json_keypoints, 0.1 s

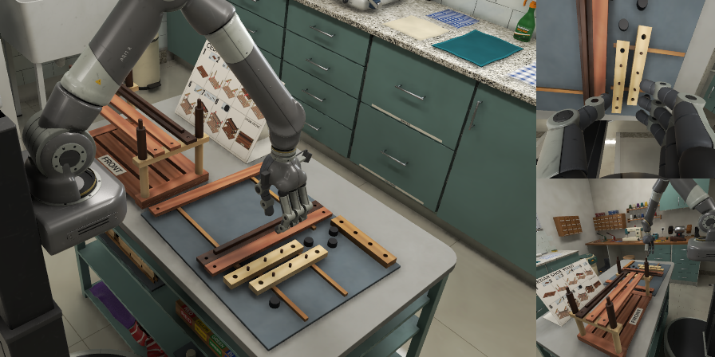R 499 -222 195, -1 -5 -100, 2 -100 5, 43, tips 0 -35 175, 30 31 178, 0 31 178, -30 31 178. Base. Camera -329 -988 1131, 57 57 -59, 74 -67 8
{"arm": {"points": [499.8, -216.3, 314.9, 498.3, -190.8, 193.4, 499.4, -254.1, 196.6], "thumb": [0.0, -35.4, 175.4], "index": [30.3, 31.3, 178.0], "middle": [0.0, 31.3, 177.8], "ring": [-30.3, 30.9, 177.7]}, "base": [0.0, 0.0, 0.000]}

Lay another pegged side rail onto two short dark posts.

{"arm": {"points": [507.6, -248.1, 274.8, 508.6, -221.5, 153.4, 506.9, -286.2, 156.4], "thumb": [0.0, -35.1, 175.7], "index": [30.3, 33.6, 178.0], "middle": [0.0, 33.2, 177.9], "ring": [-30.3, 33.3, 178.0]}}
